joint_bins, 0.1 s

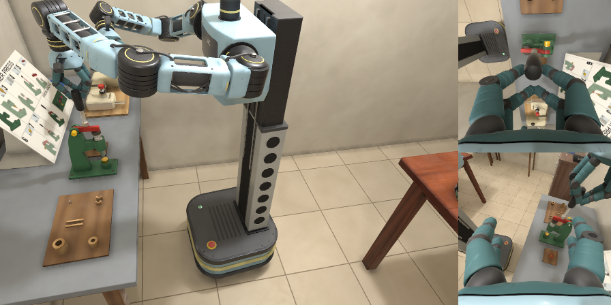R joints 34 57 -21 111 122 -80 25, 421 -142 1102, -7 89 -46, 98 16 15, 112, tips 19 -66 131, 19 66 131, -19 66 131, -19 -66 131. L joints 99 8 -82 64 -86 102 50, 532 9 1093, 0 0 -100, 99 -12 0, 19, tips 19 16 131, 19 -20 131, -19 -5 127, -19 5 127. Torso joints 716. Base. Camera 352 908 1574, -25 -71 -66, -95 30 4

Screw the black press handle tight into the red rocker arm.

128 128 128 128 128 128 128 255 128 128 128 128 128 128 128 128 128 128 128 128 127 132 129 135 128 128 90 10 128 128 128 128 128 128 128 128 128 128 128 128 128 128 128 128
